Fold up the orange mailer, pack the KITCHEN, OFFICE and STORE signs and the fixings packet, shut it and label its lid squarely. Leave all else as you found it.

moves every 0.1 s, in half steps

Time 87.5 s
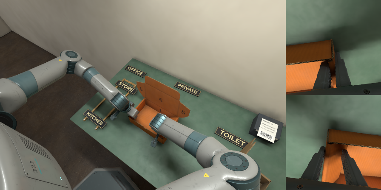C554 R511725340511597521420496560038e545613266 L466732374514597520420500559009e391641408

R501550499
R501536499497500497494
R507518495500500500500
R508510494501500501480
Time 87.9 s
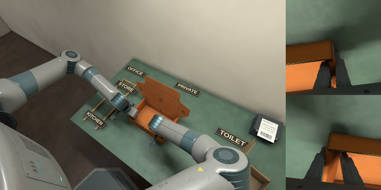C554 R512730339515597519420500560029e542616270 L466732374514597520420500559009e391641408

R512502490
R511500491500500500490
R508500494499500499490
R505500494499500499491
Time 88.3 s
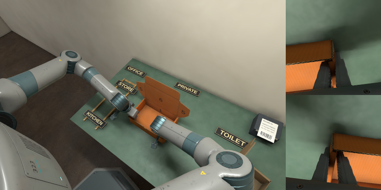C554 R513730338513597520420499560015e543616267 L466732374515597520420500559009e391641408

R504500496499500499491
R501500499499500499493
R497500500499500499495
R497500500500500500495
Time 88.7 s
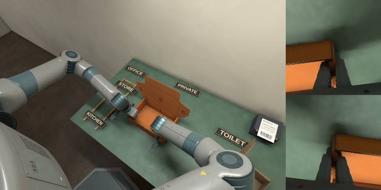C554 R513730338514597519420500560009e544616267 L466732374514597520420500559009e391641408

hold
R497502500
R497510500
R497522500
R497532500
R497540500
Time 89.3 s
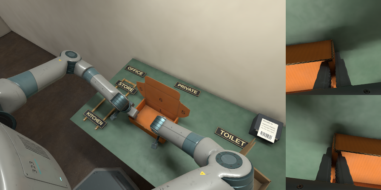C554 R513730338515597519420500560009e543616267 L466732374514597520420500559009e391641408

hold
R497538500
Re495518506
R499532499500500503500
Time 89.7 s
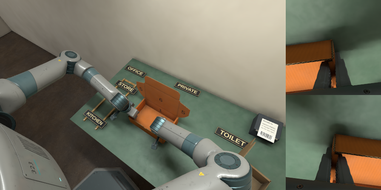C554 R514731338515597519420500560010e543618267 L466732374514597520420500559009e391641408

hold
hold
hold
R499512499500500503517 L501504496500500500517
R499492499 L500494497
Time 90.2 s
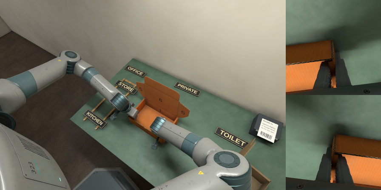C554 R513732338515597519420500560017e543617268 L465732374514597520420500559016e391641408

R500454500 L500458497e502472510
R501412501 L500418497e502450518
R499384499 L498384496e500432524
R493376499 L489378498500502500500e494428524
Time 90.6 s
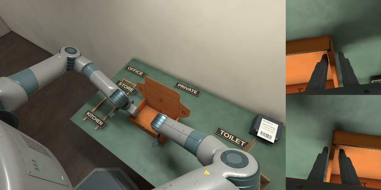C554 R514722338514597519420499560026e545611266 L466723374515597520420500559026e391635410

R478368509 L448404512499510501500e453436530
R459364524 L402436530499520504500e407442537
R442358536 L365462544499528507500
R432358541e474406546 L346472546498536509500
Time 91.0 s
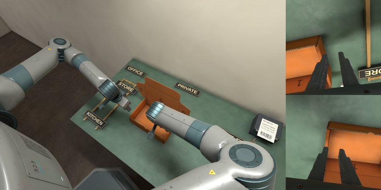C554 R509701341514597520420499560026e544596267 L455710377515597518425499566026e379625416

R436370537e472412542 L341474547499542510500
R449392529 L341474547499546510500
R467430516 L342474545499548510500
L343476544499548510500
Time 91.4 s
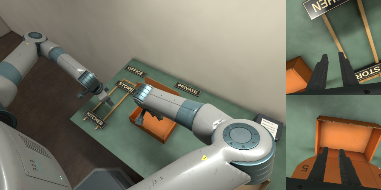C554 R500683347514597519420500560026e540584273 L429706386514598514443496582026e350617419

L345476545499548510500
R500496497500498500500 L343476544499546510500
L343474546498544509500
L345476545499540507500
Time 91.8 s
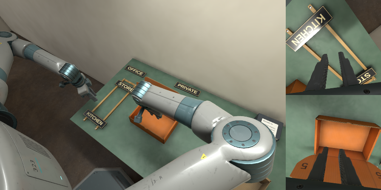C554 R500681347514597519420500560026e540583273 L404703394512599510466495594026e319610412

R500500497 L362478539499534504500
L385482530499526504500
L426488519
hold
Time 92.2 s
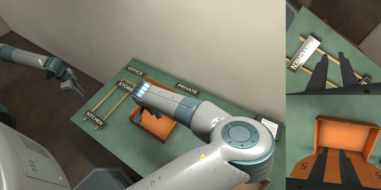C554 R499681347514597519420500559026e540583273 L385700399512599507482495598026e296606399

hold
hold
L499498499
hold
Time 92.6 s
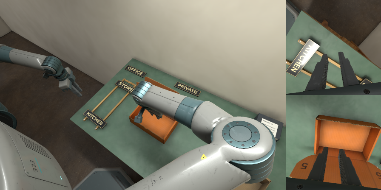C554 R500681347514597519420500559026e540583273 L383699400511599507483495598026e295606398

hold
hold
L501496496
R500498494
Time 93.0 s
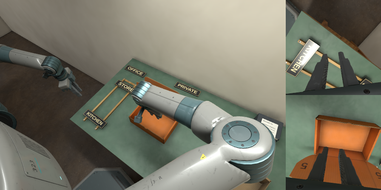C554 R500681347514597519420500559026e540583273 L383699400511599507483495598026e295606398

hold
R500498494
hold
hold
B502498500
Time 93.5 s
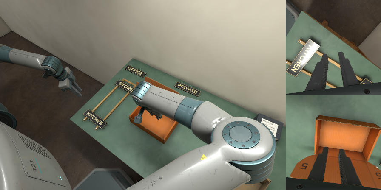C554 R500681347514597519420500559026e540583273 L383699400511599507483495598026e295606398

B506491499
B513480497
B520470496
B526461494
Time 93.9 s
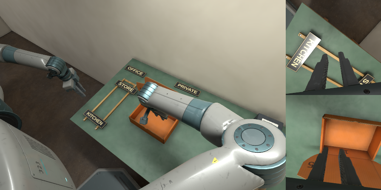C554 R508681344515597519420500560026e549583270 L392699398512599507483496598026e305606397

L507496495 B530454493
B534449492
B536447492
B536446492
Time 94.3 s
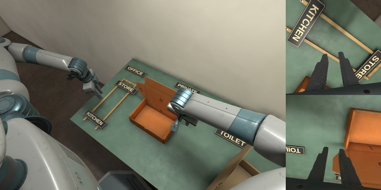C554 R536681336514597519421500562026e575583261 L422699393511599506486495599026e333606394

B534448493
B532451493
B529456493
B525463494
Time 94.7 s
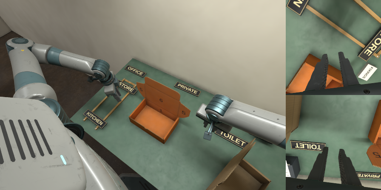C554 R563681328515597519423500563026e599583252 L449699387511599506488495599026e360606389

B519472496
B512482497
hold
hold
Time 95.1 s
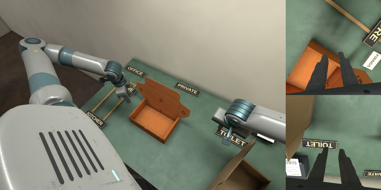C554 R574682324515597519423499564026e610583248 L461699384511599506489495599026e372606388

hold
hold
hold
hold
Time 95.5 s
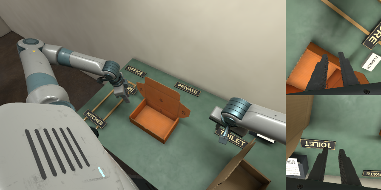C554 R572681325515597518423500564026e609583248 L459699385512599506489495599026e371606388

hold
hold
hold
hold
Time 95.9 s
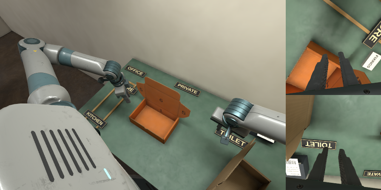C554 R573681324515597518423500564026e609583248 L460699384512599506489495599026e372606388

hold
hold
L473490496502506501509
L440484495500514503525
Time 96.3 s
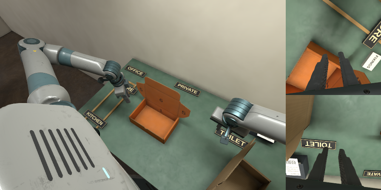C554 R573681324515597518423500564026e609583248 L459699384512599506489495599035e371606387

L399478491501528506500
L370474485501540508515
L355478482501550511500
R500498497 L347484479500556513510e391480381
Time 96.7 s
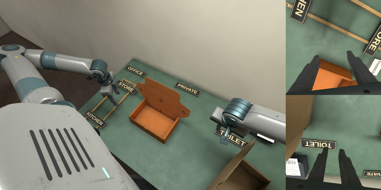C554 R573681324515597518423500564026e609583248 L441696383509599505508495600066e354603374

L348498472500560513500e400474375
L351510461498562512500e413470375
L355526450498560512500e430468384
L365538444497556510500e444462398
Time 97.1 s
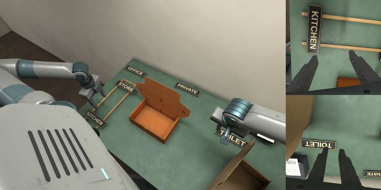C554 R573681324515597518423500564026e609583248 L417697379504600502540497591076e339598353

L391552450498546509500e463470429
L421558461498534506500e482482462
L455546476499520504500
L479526488
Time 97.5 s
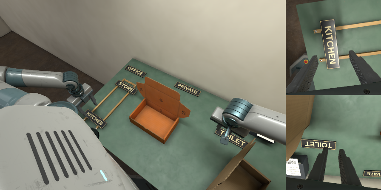C554 R573681324515597518423500564026e609583248 L403705372501600500559499581076e334595344

hold
hold
hold
hold
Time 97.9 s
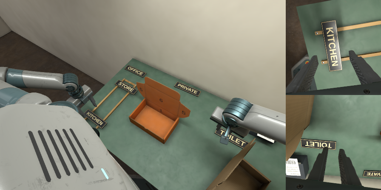C554 R573681324515597518423500564026e609583248 L402707372500600500560500580076e334595344

L499542494498500499500
L499582494e524528550
L499610494e536532573
L500610497498502499500e548522587
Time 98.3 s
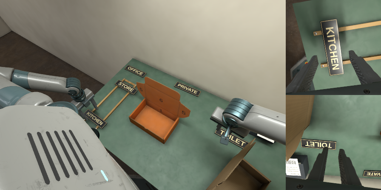C554 R573681324515597518423500564026e609583248 L402717371500600499560500580076e337598350

L500594497e553516587
L499574494e552510578
L499546494e537506553
hold
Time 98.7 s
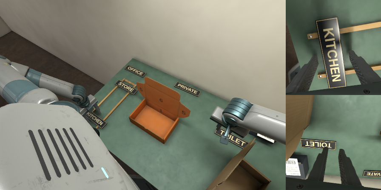C554 R573681324515597518423500564026e609583248 L402730371501600499561500579076e345600362

L500508497
L500502497500500500460
L500500497500500500460
L500498497500500500460
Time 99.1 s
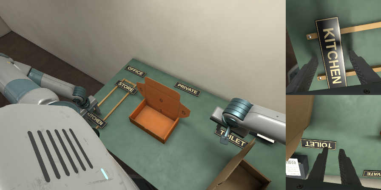C554 R573681324515597518423500564026e609583248 L402732371501600499561500580076e346600364

hold
L501498498500500500460
L500498497500500500490
L500498497500500500490
L500498497500500500490
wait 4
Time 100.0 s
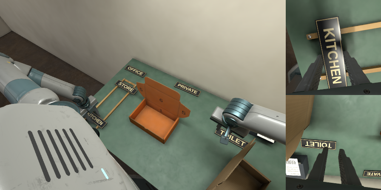C554 R573681324515597518423500564026e609583248 L402732371501600499561501580049e346600364

L507468498e496484492
L519436502e488470483
L549406509502500501500
L581392517
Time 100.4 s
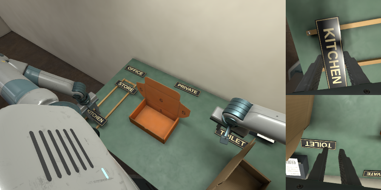C554 R573681324515597518423500564026e609583248 L406722372501600499561500580049e345596362

L612398521502500501500
L633408520500500503500
L645422515
L653430505500500503500
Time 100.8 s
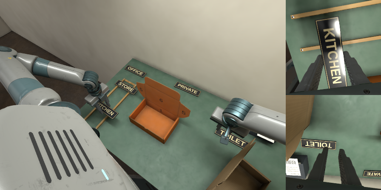C554 R573681324515597518423500564026e609583248 L427708376499600499560501580049e351599370

L656438495
L659446485
L661456476501498498500e649538611
L663466467e667536605
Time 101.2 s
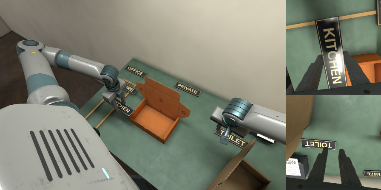C554 R573681324515597518423500564026e609583248 L452700373499600499560502580049e370607387

L661480458
L660494449501500498500
L656514441
L647530439503500497500
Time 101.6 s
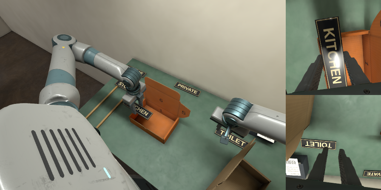C554 R573681324515597518423500564026e609583248 L477700366499600500560501580049e400613401

L622546445
L591554455
L555542470
L527524483
